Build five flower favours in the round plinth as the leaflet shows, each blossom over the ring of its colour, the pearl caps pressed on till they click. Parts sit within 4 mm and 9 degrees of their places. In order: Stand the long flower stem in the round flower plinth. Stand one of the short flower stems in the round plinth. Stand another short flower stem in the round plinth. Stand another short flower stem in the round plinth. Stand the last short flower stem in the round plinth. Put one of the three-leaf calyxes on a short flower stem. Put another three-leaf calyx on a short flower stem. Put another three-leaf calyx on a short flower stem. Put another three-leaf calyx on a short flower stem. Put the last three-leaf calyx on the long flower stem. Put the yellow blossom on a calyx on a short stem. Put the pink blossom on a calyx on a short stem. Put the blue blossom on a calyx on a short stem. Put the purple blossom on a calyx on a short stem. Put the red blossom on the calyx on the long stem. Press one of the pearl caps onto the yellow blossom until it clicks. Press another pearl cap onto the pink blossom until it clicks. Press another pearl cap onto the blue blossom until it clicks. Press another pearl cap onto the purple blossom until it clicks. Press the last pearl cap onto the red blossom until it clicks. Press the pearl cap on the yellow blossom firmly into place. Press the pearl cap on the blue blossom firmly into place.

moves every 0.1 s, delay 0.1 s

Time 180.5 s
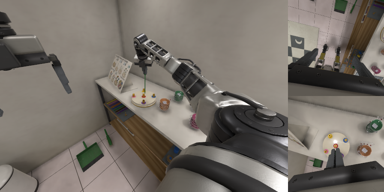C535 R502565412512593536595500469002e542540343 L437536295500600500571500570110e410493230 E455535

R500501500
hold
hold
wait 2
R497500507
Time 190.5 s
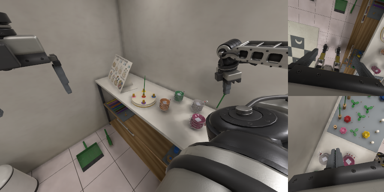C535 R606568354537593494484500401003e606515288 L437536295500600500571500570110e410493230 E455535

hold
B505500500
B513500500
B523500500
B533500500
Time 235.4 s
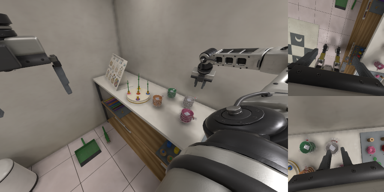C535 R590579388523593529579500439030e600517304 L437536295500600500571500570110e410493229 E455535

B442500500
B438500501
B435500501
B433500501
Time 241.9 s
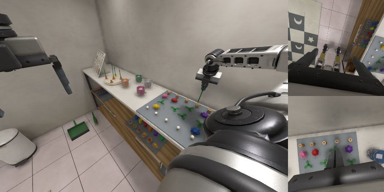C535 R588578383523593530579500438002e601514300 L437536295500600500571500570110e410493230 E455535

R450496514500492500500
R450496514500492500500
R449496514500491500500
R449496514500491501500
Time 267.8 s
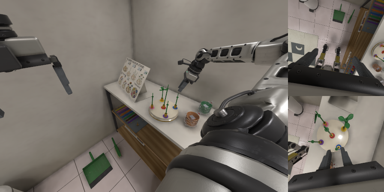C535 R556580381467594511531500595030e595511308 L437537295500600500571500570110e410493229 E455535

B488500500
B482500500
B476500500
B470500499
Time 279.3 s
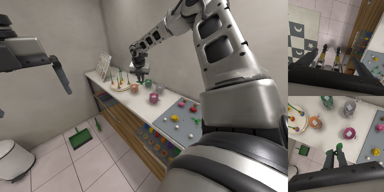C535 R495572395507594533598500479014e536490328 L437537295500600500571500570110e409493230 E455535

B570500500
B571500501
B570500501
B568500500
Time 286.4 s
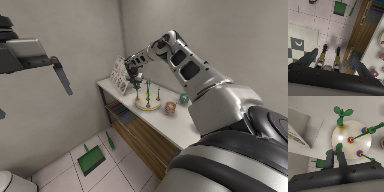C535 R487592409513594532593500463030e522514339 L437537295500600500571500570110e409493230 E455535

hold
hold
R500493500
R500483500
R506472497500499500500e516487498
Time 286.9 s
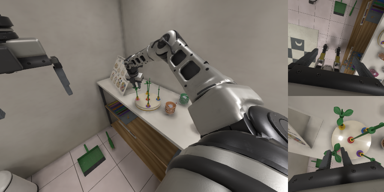C535 R487590409513594532593500463030e523513339 L437537295500600500571500570110e409493229 E455535

R514465493500498500500e527480496
R524465489500498500500
R531468486500497500500
R534473485500497500500
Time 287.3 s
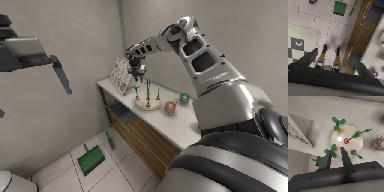C535 R495575406512594533594500466030e538502336 L437537295500600500571500570110e409493230 E455535

R532477485499497500500
R526482487499498500500
R519488491
R510494496
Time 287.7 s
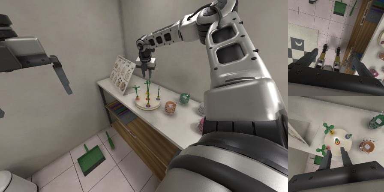C535 R507565400509594533595501470030e552497331 L437537295500600500571500570110e409493230 E455535

R503498499500499499500
hold
R500500500500500500500
hold
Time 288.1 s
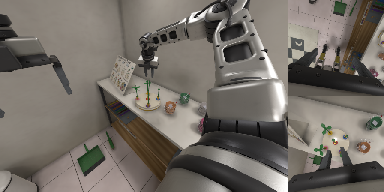C535 R509564399510594533596500471030e553496331 L437537295500600500571500570110e409493230 E455535

B496500500
B489500500
B480500500
B471500500
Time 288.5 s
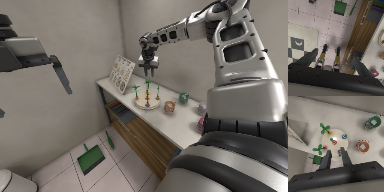C535 R509564399510594533596500470030e553496330 L437537295500600500571500570110e410493229 E455535

B463500500
B455500501
B449500501
B443500500
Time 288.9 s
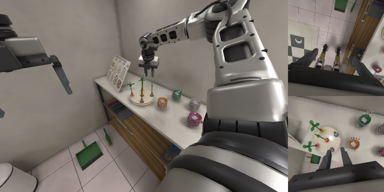C535 R509564399510594533596500470030e553496330 L437537295500600500571500570110e410493229 E455535

B439500500
B436500501
B433500501
B432500500
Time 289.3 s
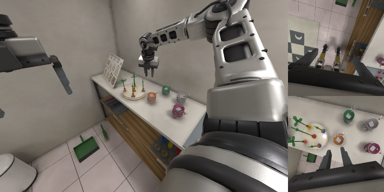C535 R509564399510594533596500470030e553496330 L437537295500600500571500570110e410493229 E455535

B432500500
B433500500
B436500501
B440500501
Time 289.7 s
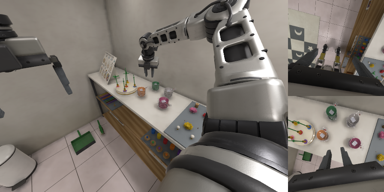C535 R509564399510594533596501470030e553496331 L437537295500600500571500570110e409493230 E455535

B444500500
B449500500
B456500500
B464500500
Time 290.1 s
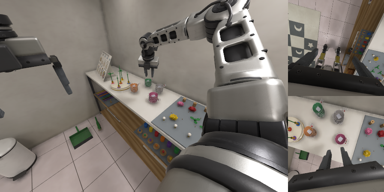C535 R509564399510594533596501470030e553496331 L437536295500600500571500570110e409493230 E455535

B472500500
B481500501
B490500501
hold
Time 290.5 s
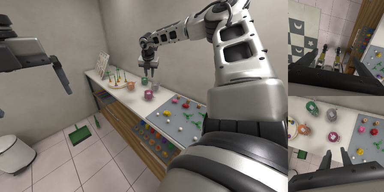C535 R509564399510594533596501471030e553496331 L437536295500600500571500570110e409493230 E455535

hold
hold
hold
hold
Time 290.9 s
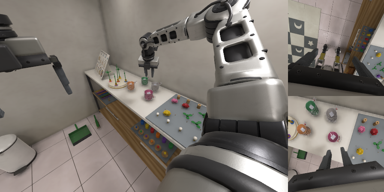C535 R509564399510594533596500470030e553496331 L437537295500600500571500570110e409493230 E455535

R509505496
R519511492500499500500
R530517487500498500500
R538522483500497500500
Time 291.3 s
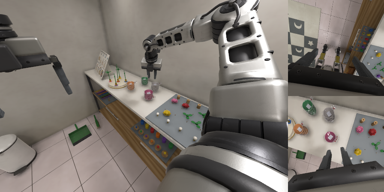C535 R517569396509594534596500472030e561498329 L437537295500600500571500570110e409493230 E455535

R541525480500497500500
R542525480500497500500
R542525480499497500500
R541526480499497499500e529504478
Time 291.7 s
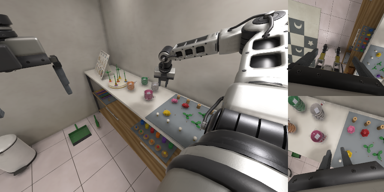C535 R535580387507594534597501477030e581506321 L437537295500600500571500570110e409493230 E455535

R542525480500497499500e519490476
R543524480500497499500e513484476
R543525480499497499500
R543525481499498499500
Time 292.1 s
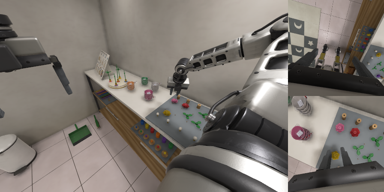C535 R553591378506594534598500482030e588501311 L437537295500600500571500570110e409493230 E455535

R540525482500498500500
R537525483500497500500
R534526484
R530526486500498499500
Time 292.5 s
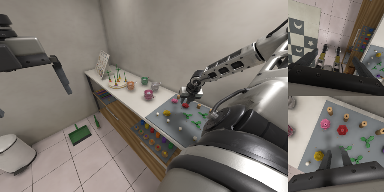C535 R570602370504594534599501485030e590499306 L437537295500600500571500570110e409493230 E455535

R521525490
R512523495
R505517498499500500500
R501511499
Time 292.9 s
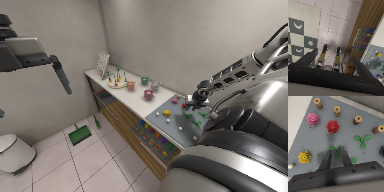C535 R576612367504594534599500487030e591502309 L437537295500600500571500570110e409493229 E455535

R500507500
R500505500
R500503500
hold
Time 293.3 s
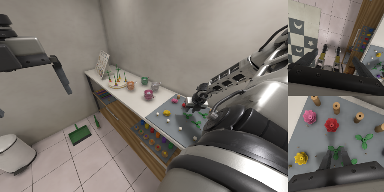C535 R576614367504594534599500487030e591504310 L437537295500600500571500570110e409493230 E455535

hold
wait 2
R498501501500496500500
R497503501501493500500
R497509500500493500500
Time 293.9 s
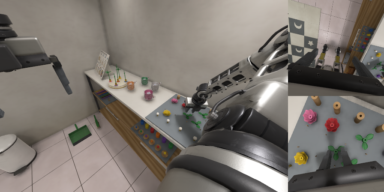C535 R575615368503594534600500491030e591505310 L437537295500600500571500570110e409493230 E455535

R498514500500494500500
R499515501
R499513500500499500500
R500508500
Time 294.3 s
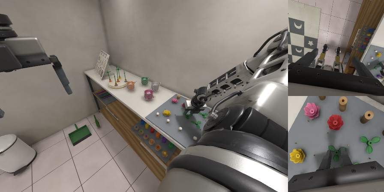C535 R574620368501594534600500497030e591509312 L437537295500600500571500570110e409493230 E455535

R500504500
hold
hold
hold
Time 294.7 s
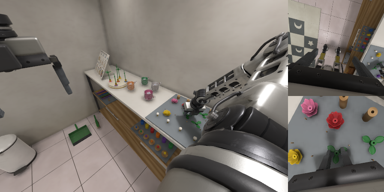C535 R574622367501594534600500498030e591510313 L437537295500600500571500570110e409493230 E455535

R500500500500500500470
hold
hold
hold
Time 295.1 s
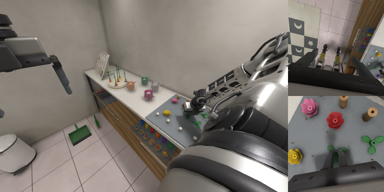C535 R574622367501594534600500498015e591510313 L437537295500600500571500570110e409493230 E455535

R499495501
R497485503
R491475508
R481469515500501500500
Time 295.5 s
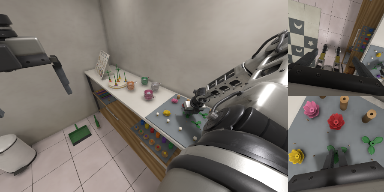C535 R573617369501594534600500497015e591506311 L437537295500600500571500570110e409493230 E455535

R473466521500502500500
R470466524500502500500
R469467526500502500500
R468469526500502500500
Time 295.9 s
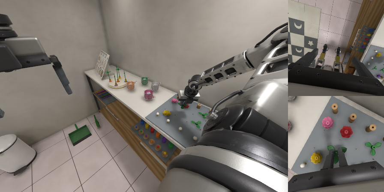C535 R562603378502594534600500495015e590506312 L437537295500600500571500570110e409493230 E455535

R468470526500502500500
R467469527500502500500
R472473523500502500500
R480481517
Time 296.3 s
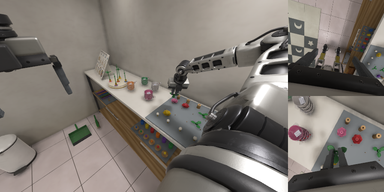C535 R547589390503594534600500492015e588514319 L437537295500600500571500570110e409493230 E455535

R485486513
R487488511501501500500e497524510
R487488510e496525510
R489488510500501500500e492513510
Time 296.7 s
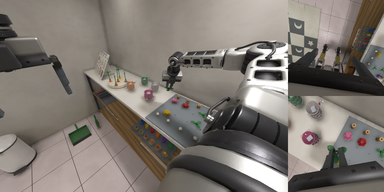C535 R541583395504594534600500490015e586524323 L437537295500600500571500570110e409493230 E455535

R490488510500501500500e488493509
R487488510e484477508
R486487510501501501500e482474507
R487488510e483479506
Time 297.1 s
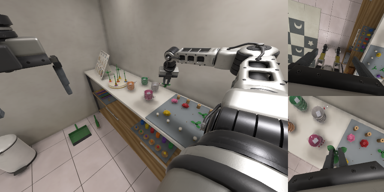C535 R536578399504594534599499489015e580517327 L437537295500600500571500570110e409493230 E455535

R487488511e482482506
R487488511e481485507
R490490508500500500500e486491505
R495495503
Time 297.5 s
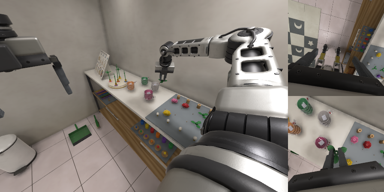C535 R530572404504594534599500488015e572510330 L437536295500600500571500570110e410493230 E455535

hold
hold
hold
B503500500
